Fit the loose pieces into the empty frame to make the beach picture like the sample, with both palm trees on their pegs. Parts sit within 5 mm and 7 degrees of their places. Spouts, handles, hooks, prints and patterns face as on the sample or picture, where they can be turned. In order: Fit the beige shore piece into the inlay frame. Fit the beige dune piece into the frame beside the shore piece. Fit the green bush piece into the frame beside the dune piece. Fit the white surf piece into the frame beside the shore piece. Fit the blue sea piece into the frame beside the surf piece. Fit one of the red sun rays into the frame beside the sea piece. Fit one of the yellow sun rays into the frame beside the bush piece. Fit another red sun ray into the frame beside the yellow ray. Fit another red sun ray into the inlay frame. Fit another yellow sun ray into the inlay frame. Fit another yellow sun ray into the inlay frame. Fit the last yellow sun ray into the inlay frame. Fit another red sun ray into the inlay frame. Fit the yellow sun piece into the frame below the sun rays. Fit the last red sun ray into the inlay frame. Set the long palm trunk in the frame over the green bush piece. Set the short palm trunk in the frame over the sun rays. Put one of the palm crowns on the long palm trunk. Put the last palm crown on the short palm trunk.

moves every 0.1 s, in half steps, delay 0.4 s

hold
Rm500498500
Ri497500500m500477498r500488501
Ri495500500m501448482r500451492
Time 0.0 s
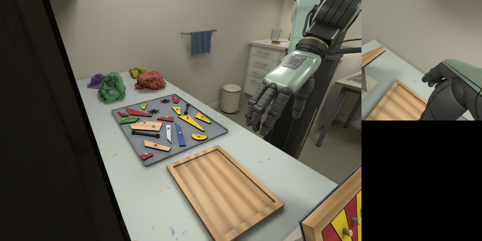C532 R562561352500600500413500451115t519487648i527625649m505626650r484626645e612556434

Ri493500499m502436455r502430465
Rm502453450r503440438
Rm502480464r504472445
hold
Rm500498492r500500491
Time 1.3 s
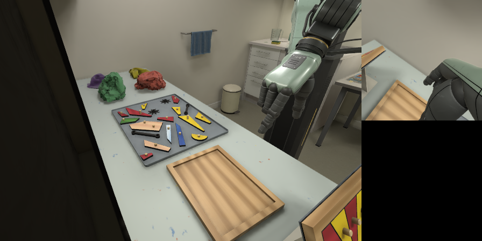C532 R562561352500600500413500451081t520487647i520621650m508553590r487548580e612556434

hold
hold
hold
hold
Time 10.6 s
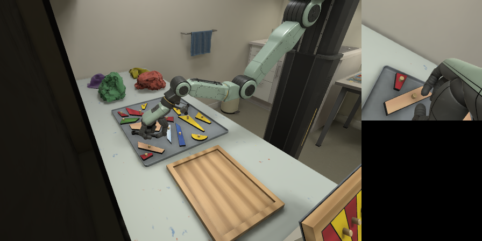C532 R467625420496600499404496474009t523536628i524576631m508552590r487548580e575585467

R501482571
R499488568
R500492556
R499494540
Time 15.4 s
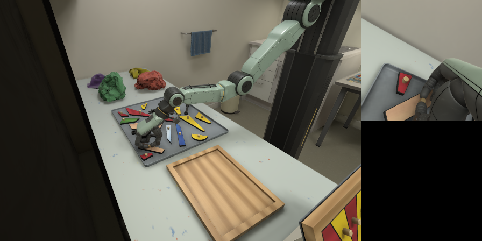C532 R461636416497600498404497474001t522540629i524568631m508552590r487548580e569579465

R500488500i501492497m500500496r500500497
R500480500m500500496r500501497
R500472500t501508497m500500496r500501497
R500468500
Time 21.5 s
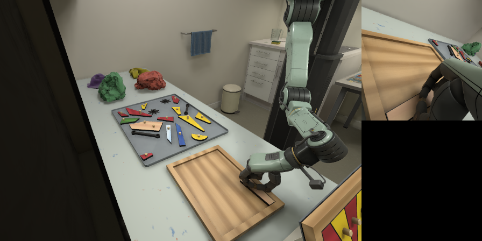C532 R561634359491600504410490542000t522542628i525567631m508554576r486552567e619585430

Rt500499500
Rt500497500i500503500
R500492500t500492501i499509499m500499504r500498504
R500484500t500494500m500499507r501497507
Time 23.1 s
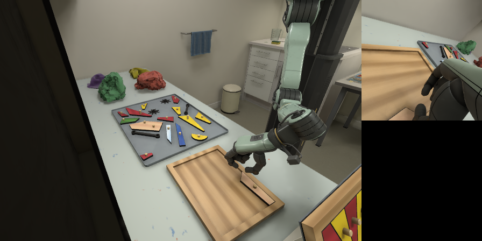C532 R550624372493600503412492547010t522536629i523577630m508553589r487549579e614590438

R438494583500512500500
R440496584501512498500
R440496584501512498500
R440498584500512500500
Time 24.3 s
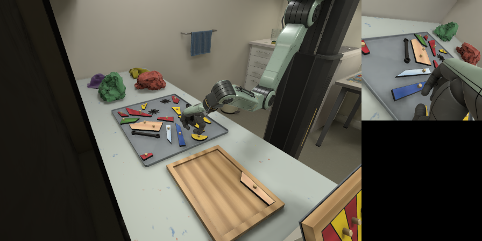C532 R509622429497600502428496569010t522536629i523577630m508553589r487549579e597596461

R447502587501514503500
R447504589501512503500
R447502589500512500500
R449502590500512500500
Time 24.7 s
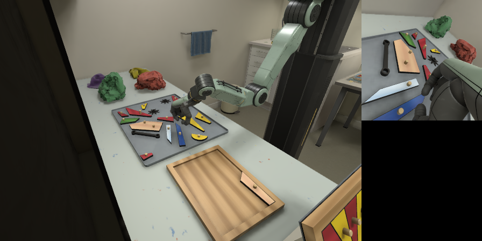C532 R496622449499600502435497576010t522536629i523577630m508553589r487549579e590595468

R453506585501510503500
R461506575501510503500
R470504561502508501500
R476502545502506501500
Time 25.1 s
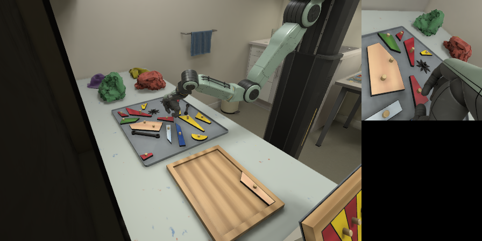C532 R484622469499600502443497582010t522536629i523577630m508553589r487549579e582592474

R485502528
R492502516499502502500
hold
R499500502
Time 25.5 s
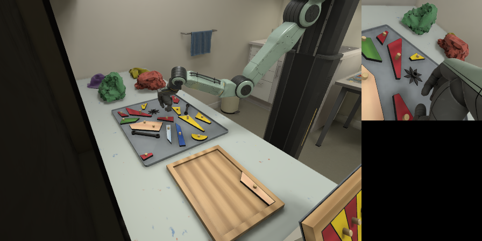C532 R475623486499600503449497586010t522536629i523577630m508553589r487549580e576589480

hold
hold
B502500500
B512500502
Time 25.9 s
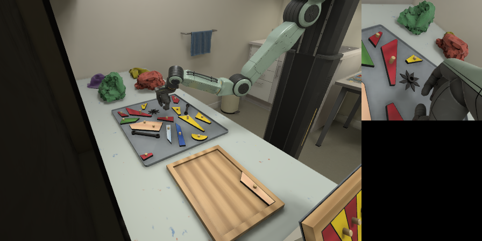C532 R472624490498600503451497587010t522536629i523577630m508553589r487549580e574588482

B525500505
B538500507
B545500508
B546500508
B541500508
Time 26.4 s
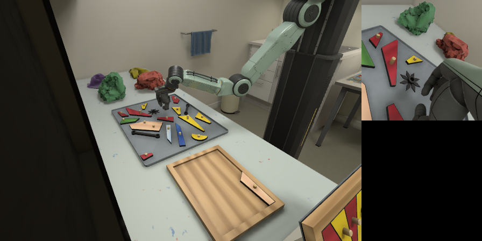C532 R471623489498600502451497587010t522536629i523577630m508553589r487549580e572588481

B532500506
B518500504
hold
hold
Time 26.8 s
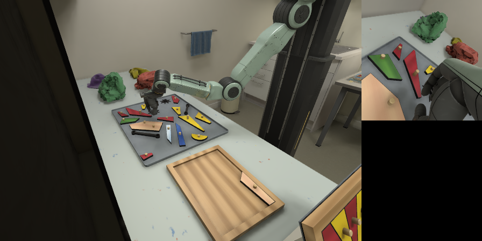C532 R454624475498600503449497586010t522536629i523577630m508553589r487549580e557588469

hold
hold
hold
hold
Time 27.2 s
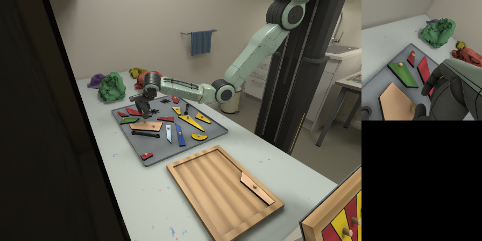C532 R447625468499600503448497585010t522536629i523577630m508553589r487549580e549588464

hold
hold
hold
hold
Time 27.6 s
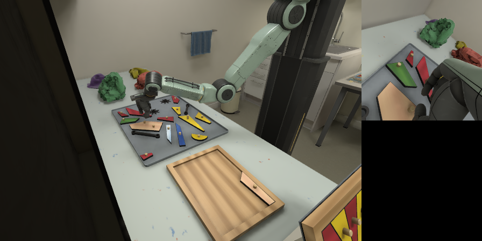C532 R447624469498600503448497585010t522536629i523577630m508553589r487549580e550588464

R499512497
R499520497
R499520497
R498514499
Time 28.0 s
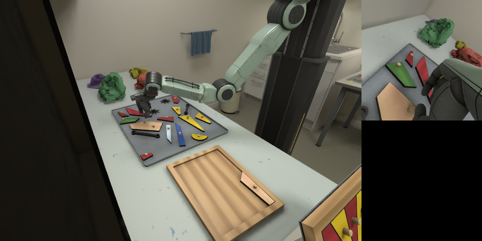C532 R448624469498600503448497585010t522536629i523577630m508553589r487549580e549588464

hold
hold
hold
R502510501
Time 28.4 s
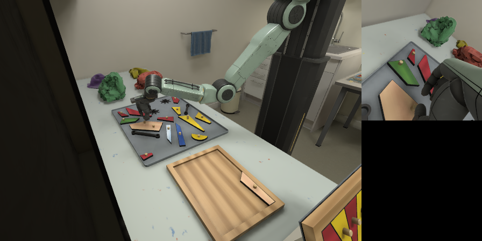C532 R447627468498600503448497585010t522536629i523577630m508553589r487549580e550588464

R504520500
R504524500
R502524501
R502522501
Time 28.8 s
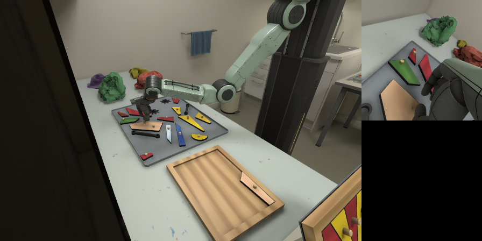C532 R447628468498600503448497585010t522536629i523577630m508553589r487549579e550588464

R502516501
R500508500
R500504500
R500502500
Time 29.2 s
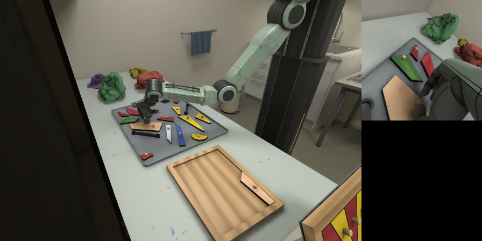C532 R448633468498600503448497585010t522536629i523577630m508553589r487549580e551589464

hold
hold
Rt500501500i500499500
Rt500504500i500495500
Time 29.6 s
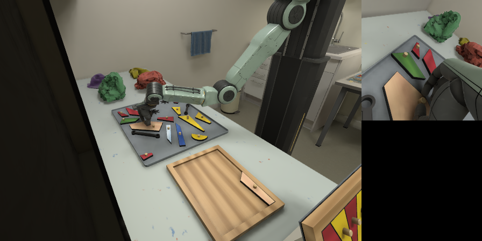C532 R448636469498600503448497585010t522536629i523577630m508553589r487549580e552590464

hold
Ri500495500
Rt500502500i500495500
Ri500495500
Rt500503500i501495500
Rt500500499i500499499
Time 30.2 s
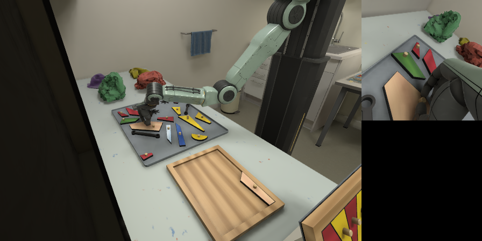C532 R448636469498600503448497585004t522539629i524572630m508553589r487549580e552590464

Rt501504497i501497497m500500498r500500498
Rt501507496i501494496m500499496r500500496
Rt501508496i501493496
R500496500t501508497i501492497m500500496r500500496
R500490500m500500496r500500497
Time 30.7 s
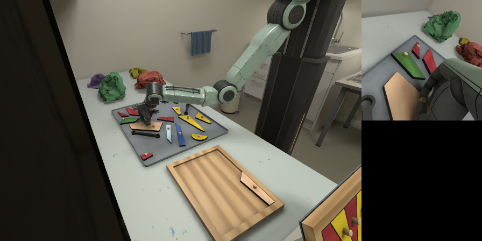C532 R448636469498600503448497585001t522540629i524568631m508553589r487549579e552590464

R500482500m500500496r500500497
R500476500m500500496r500501497
R500470500m500500496r500501497
R500466500
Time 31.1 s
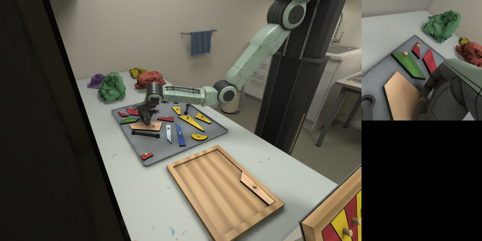C532 R448636469498600503448497585000t522542628i525568630m508552585r487549575e552590464

R500468500m500500497r500501497
R500474500
R500482500m500501498r500501498
R500488500
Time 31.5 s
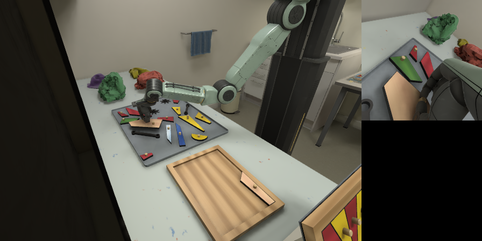C532 R448631469498600503448497585000t522542628i525567630m508552580r487549571e551589464

hold
hold
hold
R511498489500492500500
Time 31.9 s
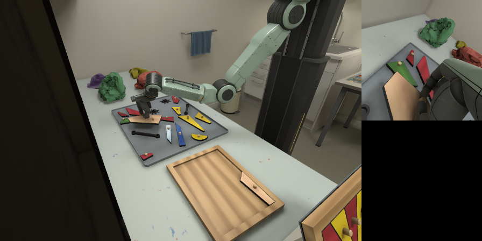C532 R448625469498600503448497585000t522542628i525567630m508552577r487551568e550588464

R522496479500484500500
R535496465500476500500
R544494452500468500500
R558494440500458500500
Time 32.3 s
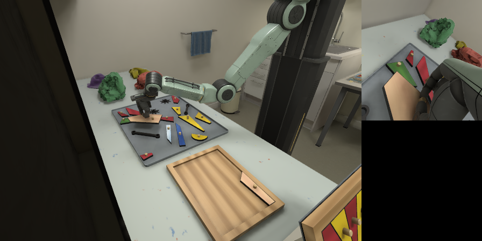C532 R448624469498600503448497585000t522542628i525567630m508553576r487551568e550588464

R568494431500450500500
R575494425500446500500
R577494420499444497500
R578496418499442497500
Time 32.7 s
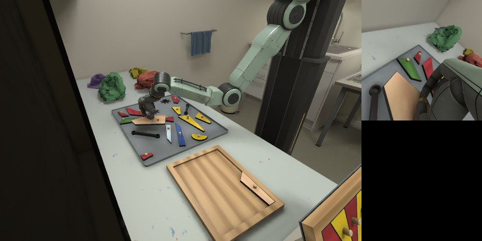C532 R455623461497600503433496574000t522542628i525567630m508553576r487551568e558594463

R579498416498440499500
R581498417498440499500
R581498417499440497500
R578500418499442497500
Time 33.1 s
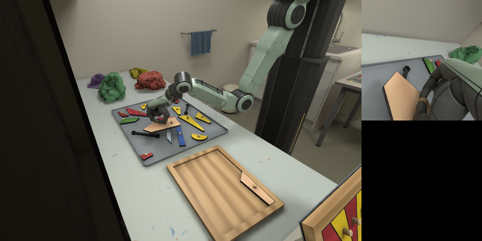C532 R471622444496600502409496541000t522542628i525567630m508553576r487551568e575602464

R578500418496442498500
R579502416496440498500
R579502416499440497500
R579504416499442497500
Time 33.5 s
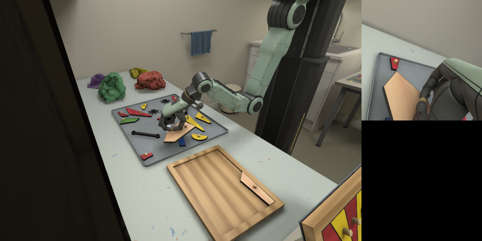C532 R489621426496600501400496496000t522542628i525567630m508553576r487551568e588607467

R578504418499442497500
R575506421499444497500
R571506426497448497500
R560506436497454497500
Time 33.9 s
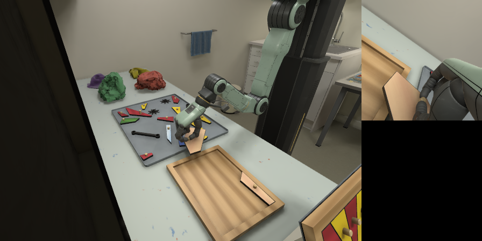C532 R507621408496600499412496453000t522542628i525567630m508553576r487551568e595608468

R549506447499462497500
R537508459499472497500
R527510472499480497500
R516512483499488497500
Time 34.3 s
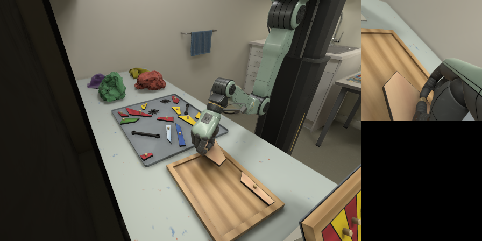C532 R524622390497600498439496421000t522542628i525567630m508553576r487551568e597608467

R508516491498494499500
R502518496
R500518500
R500514500
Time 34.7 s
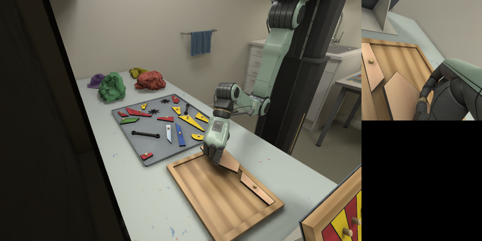C532 R533624381498600497459497409000t522542628i525567630m508553576r487551568e596608465

R500508500
hold
hold
hold
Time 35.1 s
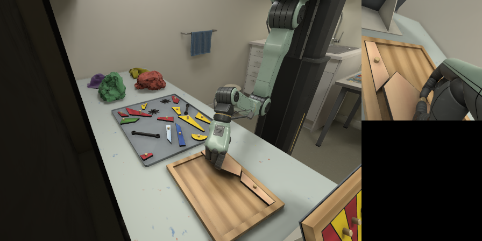C532 R534628380498600496462496408000t522542628i525567630m508553576r487551568e597608466

R500502500
R499506497
R499508497500498500500
R499508497
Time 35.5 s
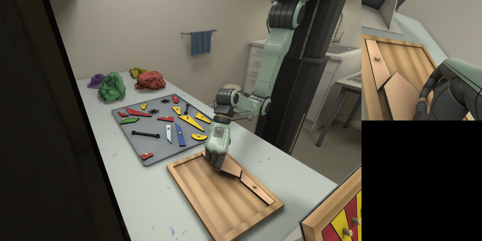C532 R534629380499600496462496408000t522542628i525567630m508553576r487551568e598608466

R500508500
R500508500
R500506500
R500506500
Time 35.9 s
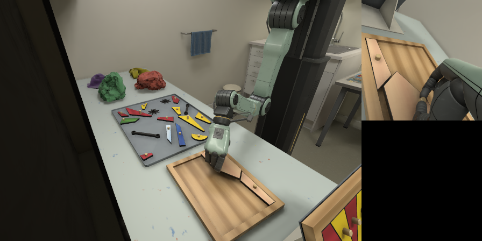C532 R534631379499600496462496407000t522542628i525567630m508553576r487551568e598608466

R501506503
R504504506
R508502508
R507502505
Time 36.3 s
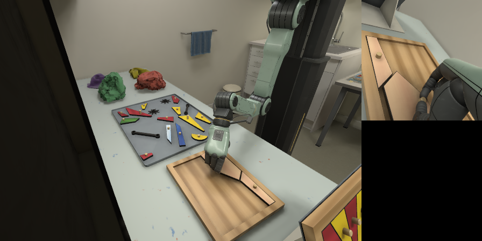C532 R534632379499600496462496407000t522542628i525567630m508553576r487551568e598609467

R503502503
R501502503
hold
hold
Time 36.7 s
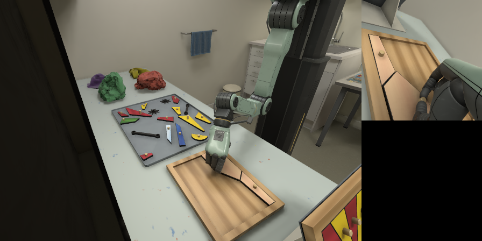C532 R535633380499600496462496407000t522542628i525567630m508553576r487551568e599609468

Rt501507497m500501499r500501499
Rt501503499i501496498
R500496500t500499500i500499500m500499500r500499500
Ri500501500m500499501r500499501
hold
Rt500500499i500501499
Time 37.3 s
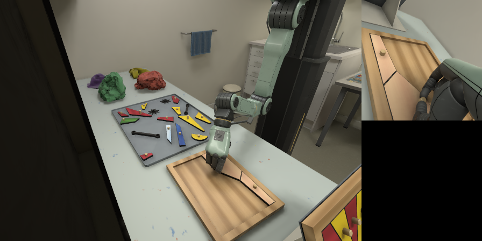C532 R535634381499600496462496407000t522542628i525567630m508553576r487551568e600609468

Rt500499500i500502500
Rt500495500i499506500m500500501r500500501
R500492500t500494500i499508500m500499506r500498506
R500484500t500496500i499506500m500499508r500498507
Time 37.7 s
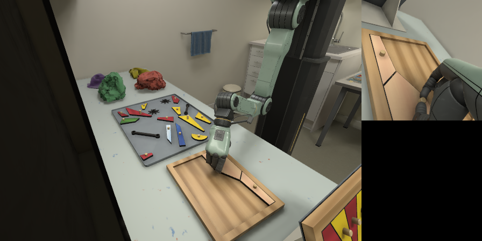C532 R535633381499600496462496407002t522540628i524569631m508553577r487551568e600609468

R500476500t500500501m500499508r500498508
R499470502m500501507r500500506
R487474510500506500500t500501500r500500504
R472480521500514500500
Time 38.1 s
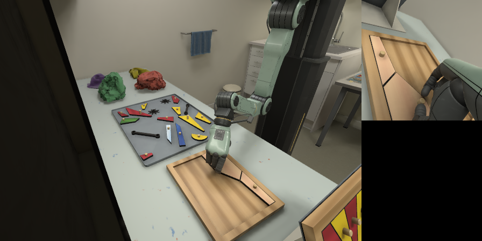C532 R535632381499600496462496407010t522535628i524575630m508552580r487549572e600609468

R455486535501520498500m500500501
R440490549501526498500
R430494557502532501500
R426496562502534501500m500500501
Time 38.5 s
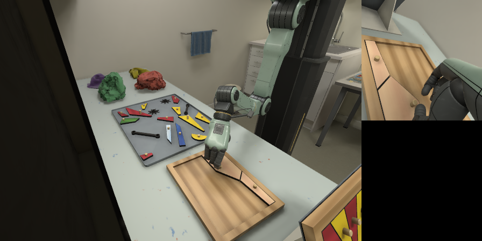C532 R533627382498600496459496409010t522536629i523577630m508553588r487548579e598609467

R423496563500536500500
R421496562502536501500
R421496562501536503500
R423496563501536503500
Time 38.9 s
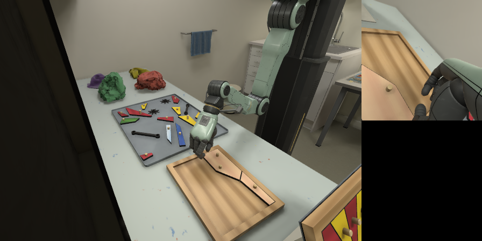C532 R519624393498600497441497420010t522536628i523577630m508552589r487548579e596608467

R423498563502536501500
R421498562502536501500
R421498562502536501500
R421498562501536503500
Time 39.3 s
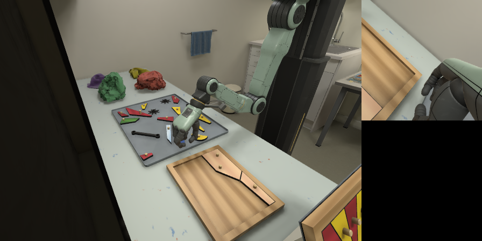C532 R502624408498600497421496439010t522536628i523577630m508552590r487548579e591608468

R423500563501534503500
R424500561502534501500
R422500560502536501500
R421500562502536501500
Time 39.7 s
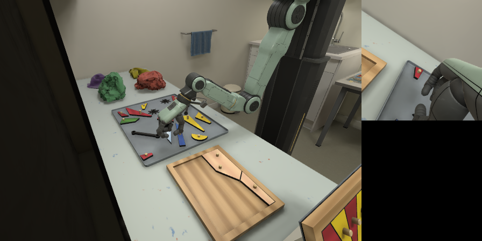C532 R484623422498600498407497463010t522536628i523577630m508552590r487548579e584606468

R421502562502536501500
R422502560501536503500
R422502560501536503500
R421502562501536503500
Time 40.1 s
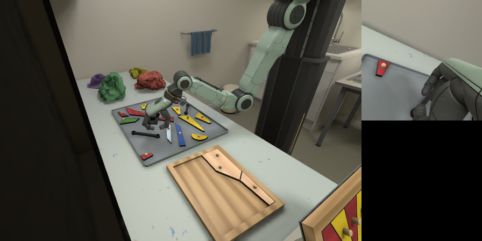C532 R467623436498600499401498489010t522536628i523577630m508552590r487548579e574603468

R421502562502534501500
R422504560502534501500
R422504560501536503500
R424504561501536503500
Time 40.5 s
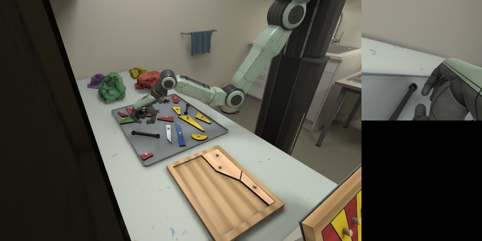C532 R450624450497600500402498517010t522536628i523577630m508552590r487548579e562597468

R430504553502532501500
R438506548502528501500
R451508538501522503500
R461510529501516503500
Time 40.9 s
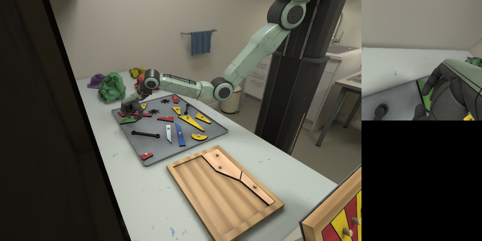C532 R432625464498600501410498543010t522536628i523577630m508552590r487548579e548587468

R472510519501512503500
R485508509501508503500
R494506504
hold
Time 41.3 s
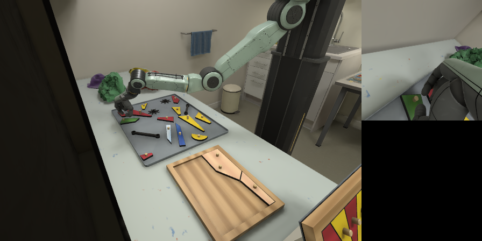C532 R420627474498600501420498560010t522536628i523577630m508552590r487548579e534574470

hold
hold
R501512498
R498522499
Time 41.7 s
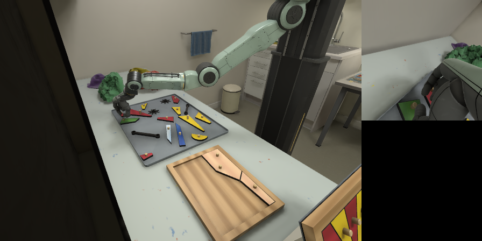C532 R417628477497600502423497564010t522536628i523577630m508552590r487548579e530569470

R498526499500498500500
R498524499
R500522500
R500516500
R500512500
